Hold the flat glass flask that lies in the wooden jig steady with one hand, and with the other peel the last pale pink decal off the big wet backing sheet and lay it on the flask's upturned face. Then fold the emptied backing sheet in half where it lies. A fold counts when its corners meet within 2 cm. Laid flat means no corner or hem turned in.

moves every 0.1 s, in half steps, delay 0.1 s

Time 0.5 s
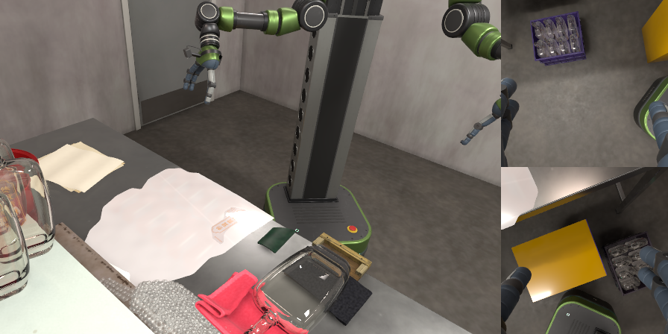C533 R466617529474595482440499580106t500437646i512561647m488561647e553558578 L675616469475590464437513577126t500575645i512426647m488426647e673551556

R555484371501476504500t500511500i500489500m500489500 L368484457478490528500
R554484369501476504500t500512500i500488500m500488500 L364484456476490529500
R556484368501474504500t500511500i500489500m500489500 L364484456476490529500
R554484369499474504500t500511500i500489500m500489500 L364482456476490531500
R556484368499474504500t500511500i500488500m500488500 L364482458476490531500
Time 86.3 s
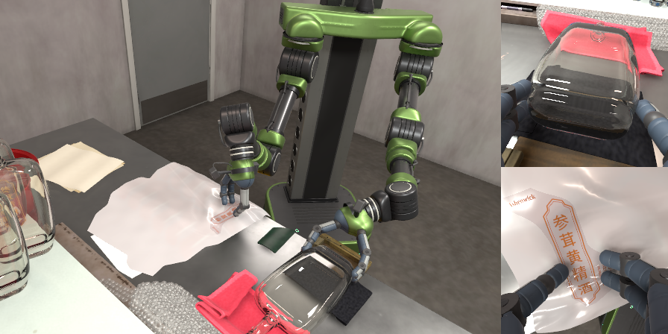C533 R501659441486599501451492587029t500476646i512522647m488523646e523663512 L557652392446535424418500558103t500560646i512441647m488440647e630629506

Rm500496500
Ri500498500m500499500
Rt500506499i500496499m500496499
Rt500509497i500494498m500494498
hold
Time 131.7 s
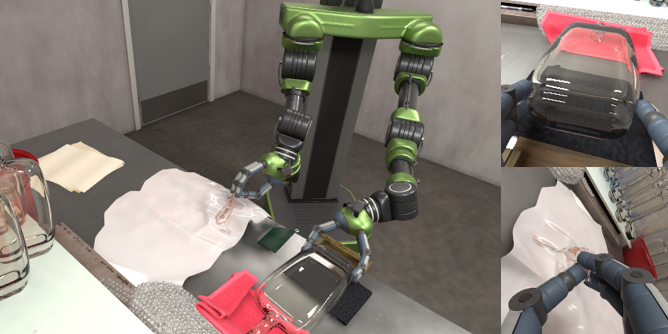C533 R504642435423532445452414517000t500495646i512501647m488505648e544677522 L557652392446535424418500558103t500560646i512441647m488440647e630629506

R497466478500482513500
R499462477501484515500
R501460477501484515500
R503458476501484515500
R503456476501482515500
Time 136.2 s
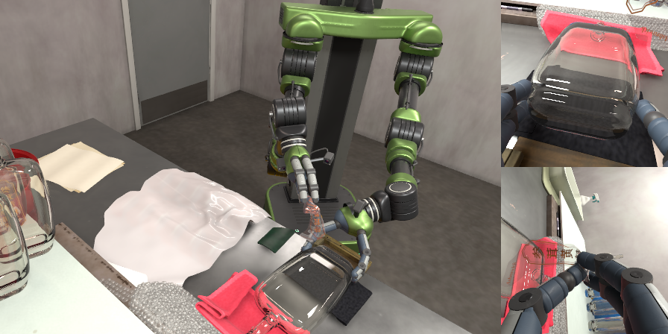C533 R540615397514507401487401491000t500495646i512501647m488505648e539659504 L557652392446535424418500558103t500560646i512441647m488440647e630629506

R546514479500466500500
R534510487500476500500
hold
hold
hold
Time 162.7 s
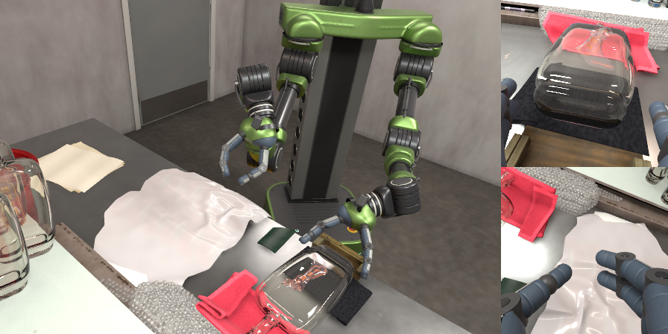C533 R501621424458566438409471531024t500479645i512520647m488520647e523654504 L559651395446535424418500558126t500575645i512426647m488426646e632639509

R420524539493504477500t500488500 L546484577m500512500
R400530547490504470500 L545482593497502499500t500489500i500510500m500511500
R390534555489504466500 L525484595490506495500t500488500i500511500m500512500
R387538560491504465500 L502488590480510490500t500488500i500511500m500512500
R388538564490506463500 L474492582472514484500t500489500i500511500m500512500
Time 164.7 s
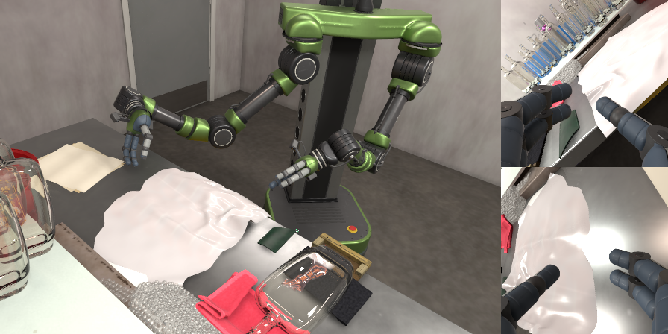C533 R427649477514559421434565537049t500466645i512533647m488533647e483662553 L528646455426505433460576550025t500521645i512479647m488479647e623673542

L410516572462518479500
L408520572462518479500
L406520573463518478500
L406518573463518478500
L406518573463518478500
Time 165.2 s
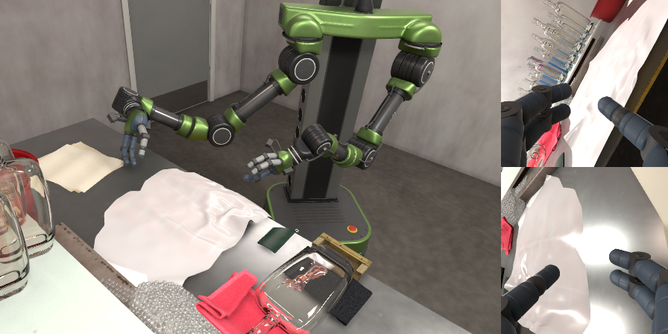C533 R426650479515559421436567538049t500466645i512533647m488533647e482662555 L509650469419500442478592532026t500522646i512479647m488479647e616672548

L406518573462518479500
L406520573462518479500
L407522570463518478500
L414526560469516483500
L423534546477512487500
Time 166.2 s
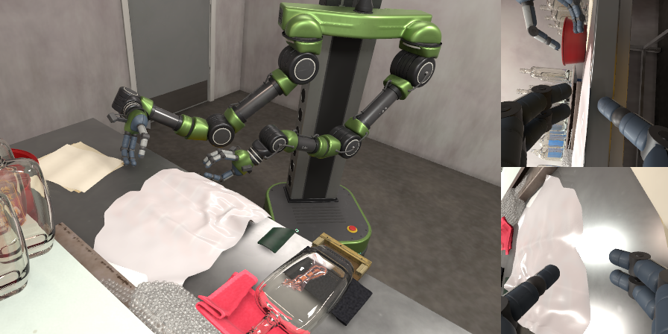C533 R426650478515559421436567538049t500466645i512533647m488533647e482662555 L479662488410500456499600500026t500522646i512479647m488479647e601666555

hold
L501498502
hold
L499496490
L497494472
L495488459
L496482461
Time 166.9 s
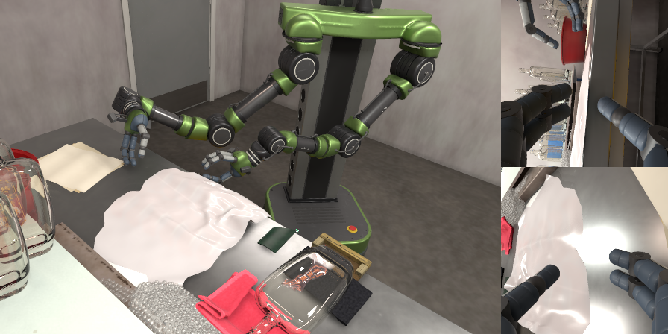C533 R426650479515559421436567538049t500466645i512533647m488533647e482662555 L478663485410500456500600500026t500522646i512479647m488479647e600664555

L497472472
L499466485
L496462493
L488464495
L477470495
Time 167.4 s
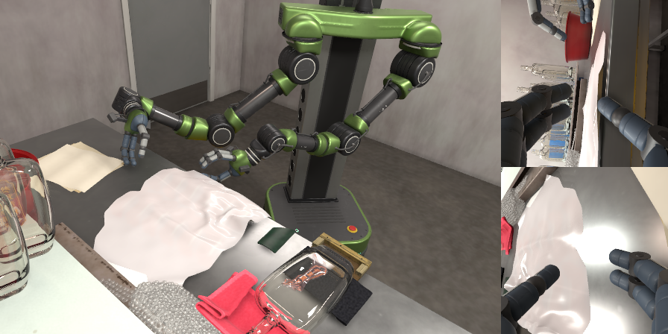C533 R426650479515559421436567538049t500466645i512533647m488533647e482662555 L477657480410500456500600500026t500522646i512479647m488479647e598660551

L467478494
L457486497
L452490501
L451494505
L450496508
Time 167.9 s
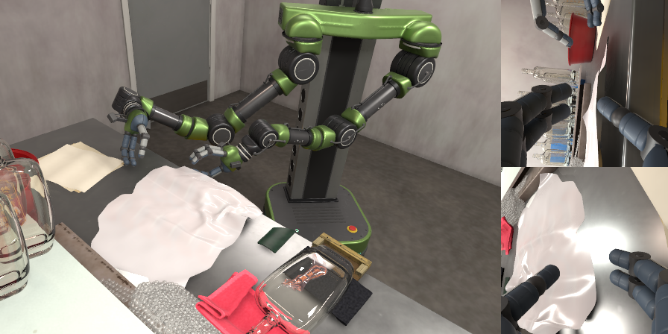C533 R426650479515559421436567538049t500466645i512533647m488533647e482662555 L469653479410500456499600500025t500521645i512479647m488479647e593652549

L451500510
L449504510t500504501
L457508510
L472510505t500507502
Lt500509502
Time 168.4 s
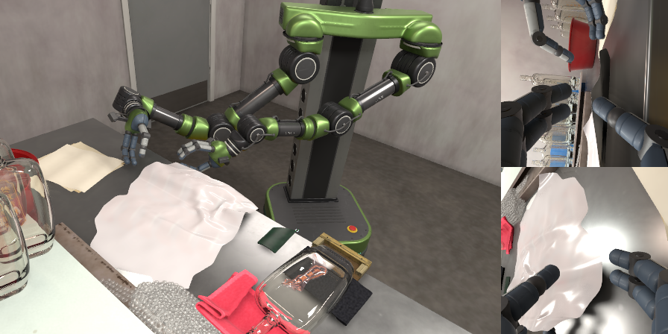C533 R427649479515559421435567537049t500466645i512533647m488533647e482662555 L460652481410501456500600501021t500517644i512479647m488479647e585639548

Lt500510502
Lt500510502
R500500500 Lt500511502
Lt500511502
L496512499t500512502
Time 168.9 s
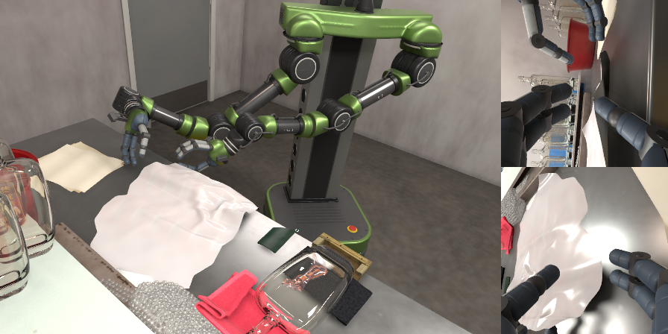C533 R426649479515559421435567537049t500466645i512533647m488533647e482662555 L459651481410502456502600501023t500519645i512479647m488479647e584636548

L500502500
L507492502t500511502
L520490502t500510501
L532490500
R503494503 L544492498497500503500t500504500
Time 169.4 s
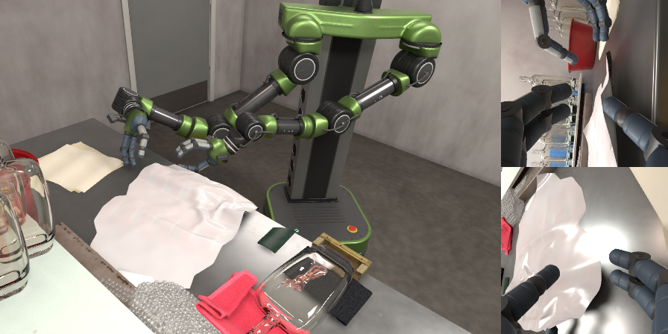C533 R426650478515559421436567538049t500466645i512533647m488533647e482662555 L460650481410502456501600501032t500528647i512479647m488479647e585638548

L546492498t500498500
L546494498t500493499
L544496498t500492499
L542496499
R501498502 L540498502
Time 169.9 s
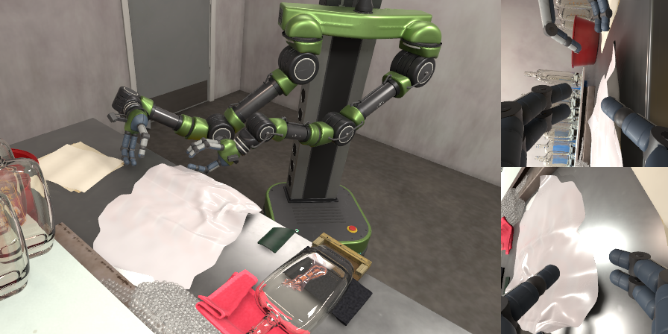C533 R426650479515559421436567538049t500466645i512533647m488533647e482662555 L469649481410500456500600500028t500524646i512479647m488479647e591649549

L539496502
L539498502t500499500
L538498500
L534498500
L523498501
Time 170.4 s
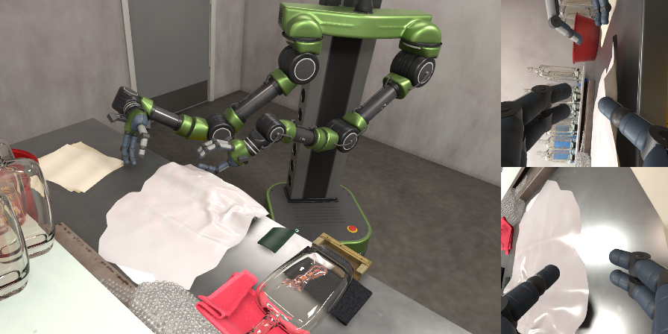C533 R426650479515559421436567538049t500466645i512533647m488533647e482662555 L476649480410500456500600500026t500522646i512479647m488479647e596656550

hold
L505498503
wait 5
L500500500
hold
hold
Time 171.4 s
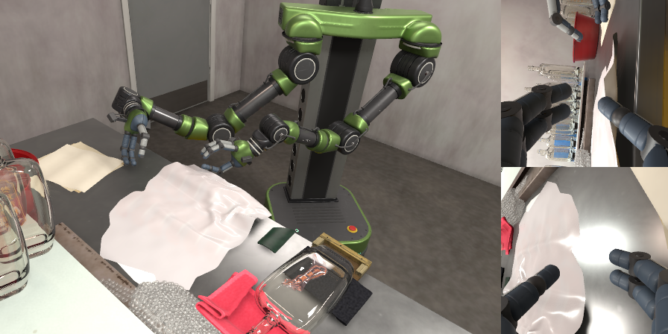C533 R426650479515559421436567538049t500466645i512533647m488533647e482662555 L478649480410500456500600500026t500522646i512479647m488479647e597658550

hold
hold
R518500505 L502486499
R534504508 L499474496
R550506511 L497464490
R555508514 L496464487
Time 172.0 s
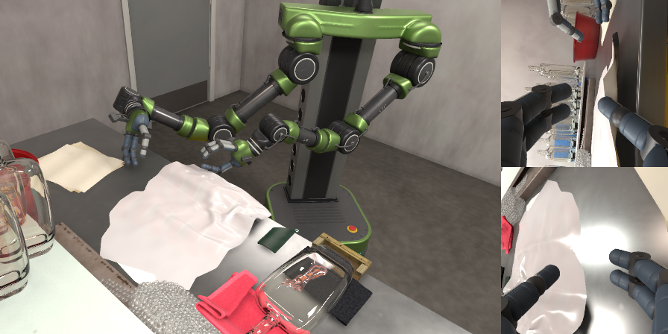C533 R428650479515559421436567538049t500466645i512533647m488533647e483663555 L478648480410500456500600500026t500522646i512479647m488479647e597657549

R557508513 L494464483
R555508514 L494468483
R552508512 L496476487
R548506512
R534504508
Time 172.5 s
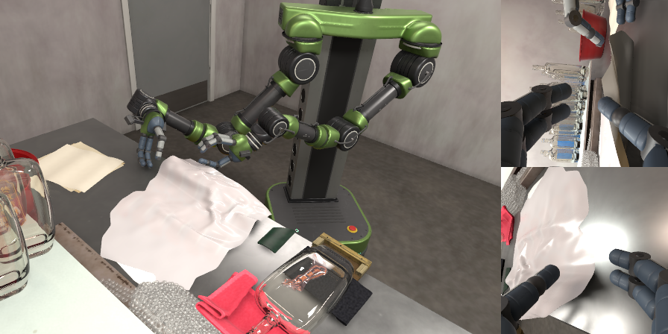C533 R439652481514559421436566538049t500466645i512533647m488533647e491671557 L476642476410500456500600500026t500522646i512479647m488479647e594652547

hold
hold
hold
hold
R507496508 L508498512
R511496513 L514498523
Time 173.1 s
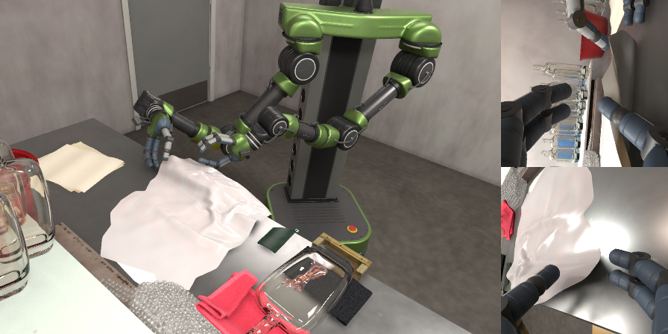C533 R443653482515559421436567538049t500466645i512533647m488533647e494674558 L476641476410500456500600500026t500522646i512479647m488479647e594652546

R514498518 L518498530
R515498520 L521498531
L516498522
hold
hold
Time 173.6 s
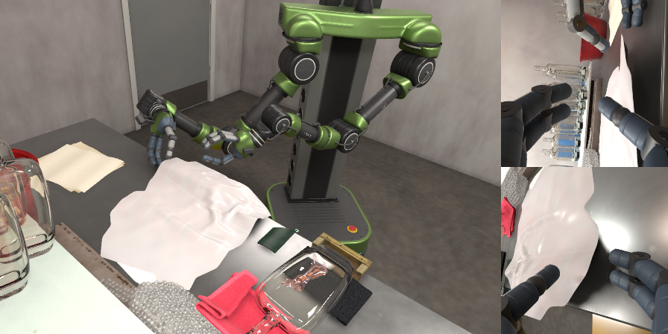C533 R445653485515559421436567538049t500466645i512533647m488533647e496675559 L479641481410500456500600500026t500522646i512479647m488479647e596656549

hold
hold
hold
hold
L511516513
L521536525
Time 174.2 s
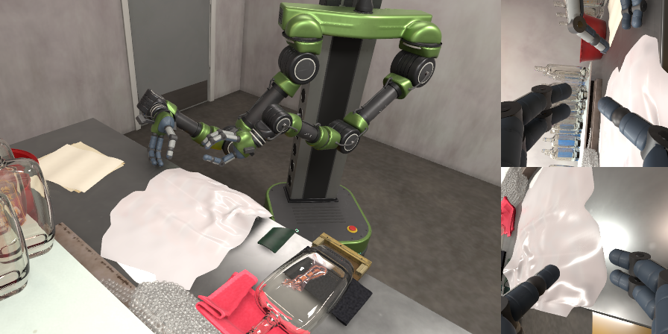C533 R445653485515559421436567538049t500466645i512533647m488533647e496676559 L479641481410500456500600500026t500522646i512479647m488479647e596657549

L527558531
L527568531
L518576524
L509578516
L497570505
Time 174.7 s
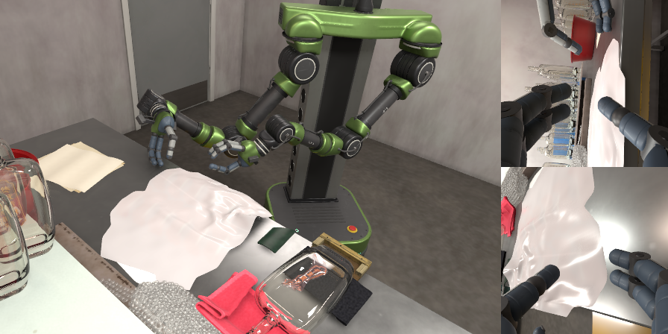C533 R445653485515559421436567538049t500466645i512533647m488533647e496676559 L484653486410500456500600500026t500522646i512479647m488479647e602665554

L489558497
L478538490
L469518483
L464504480
L463498478
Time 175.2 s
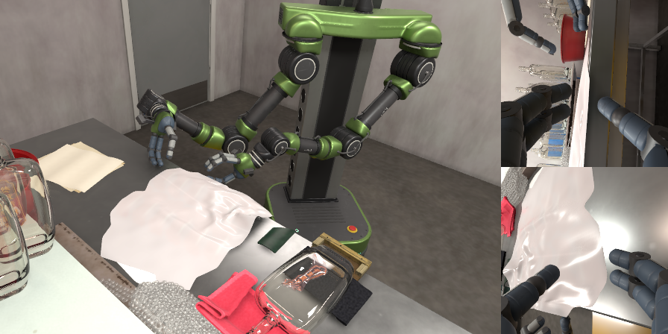C533 R445653485515559421436567538049t500466645i512533647m488533647e496676559 L480663484410500456500600500026t500522646i512479647m488479647e602666554

L474498485
hold
hold
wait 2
L503496501t500494500i500505500m500505500
L503494501
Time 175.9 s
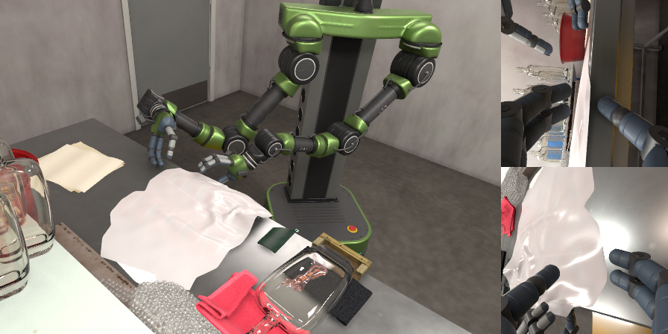C533 R445653485515559421436567538049t500466645i512533647m488533647e496676559 L475663482410500456500600500026t500522646i512479647m488479647e598660552

L501492502t500494500i500505500m500505500
L501490502t500494500i500505500m500505500
L501490502t500494500i500505500m500505500
Lt500494500i500505500m500505500
L503492501t500494500i500505500m500505500
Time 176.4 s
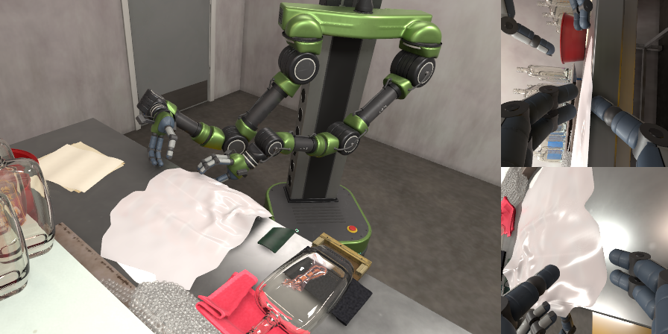C533 R445653485515559421436567538049t500466645i512533647m488533647e496676559 L475662482410500456500600500010t500513646i512486647m488486647e598660552

L503492501t500494500i500505500m500505500
L503492501t500494500i500505500m500505500
Lt500494500i500505500m500506500
Lt500495500i500505500m500506500
Li500506499m500507499
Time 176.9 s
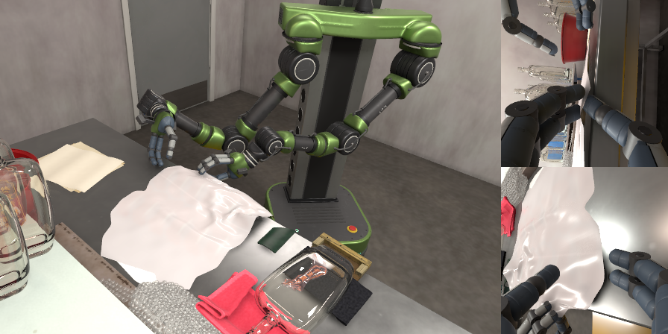C533 R445653485515559421436567538049t500466645i512533647m488533647e496676559 L475661482410500456500600500000t500506646i512492647m488492647e598660552

Lt500497499i500507499m500507499
Lt500493497i500504498m500505498
Lt500489495i500507497m500508496
Lt500485492i500510495m500511494
Lt500484492i500511495m500512494
Lm500512495
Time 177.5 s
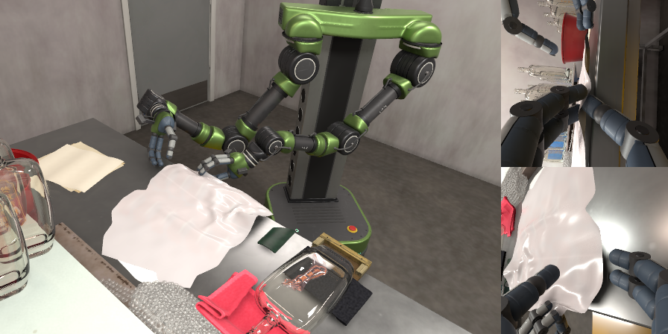C533 R445653485515559421436567538049t500466645i512533647m488533647e496676559 L475661482410500456500600500000t500505647i512494647m488494648e598660552

hold
L501494502504500501500
L500482500518498498500
L501468496532494494500
L500458494539492491500
L500454494544492492500
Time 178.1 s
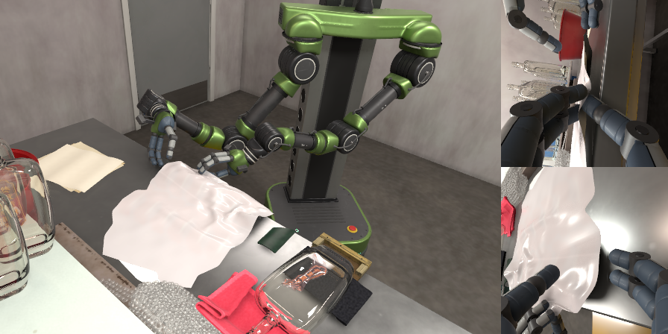C533 R445653485515559421436567538049t500466645i512533647m488533647e496676559 L475658481411506455502599510000t500505647i512494647m488494648e597658550

L500454494546492491500
L500458494544492492500
L501470497
L502482499
L503492501506500498500
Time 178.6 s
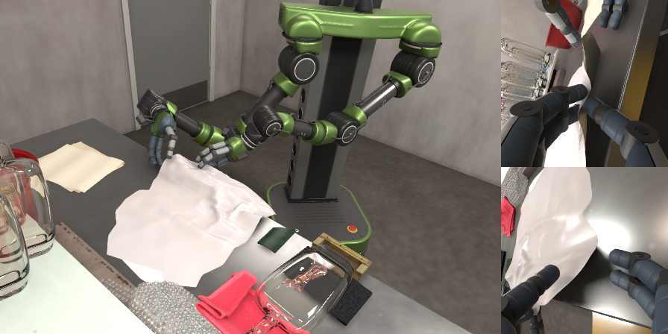C533 R445653485515559421436567538049t500466645i512533647m488533647e496676559 L475652480414523454505593537000t500505647i512494647m488495648e592647545

hold
hold
R518498490
R534498476
R549498463
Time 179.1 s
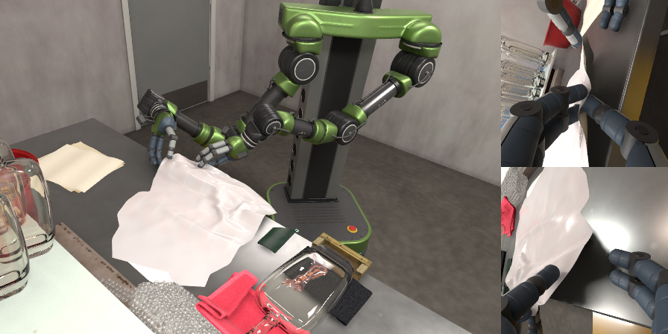C533 R446653484515559421436567538049t500466645i512533647m488533647e496676559 L475651480414524455506592538000t500505647i512494647m488495648e591645544

R549496457
R540496449
R526494443
R512494439
R500494437
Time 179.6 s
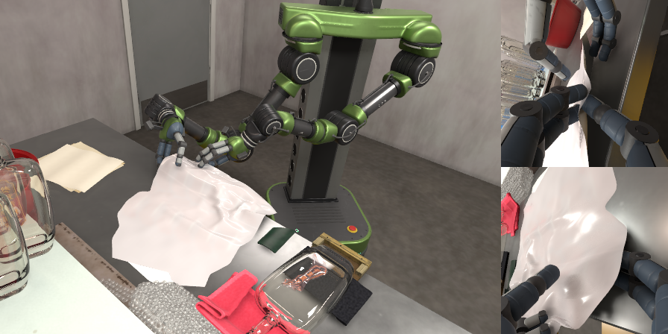C533 R454653474515559421436567538049t500466645i512533647m488533647e500678555 L475651480414524455506592538000t500505647i512494647m488495648e591645544

R493492439
R489492440
R487490441498500501500
R487490441
R486490444
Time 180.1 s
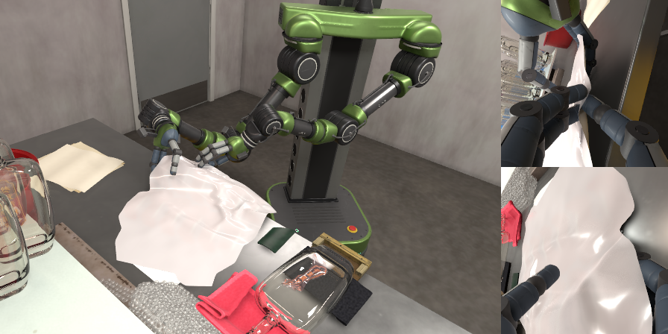C533 R452652461515559421436567537049t500466645i512533647m488533647e498674549 L475651480414524455506592538000t500505647i512494647m488495648e591645545

R487492447
R491492465
R496494480
hold
hold
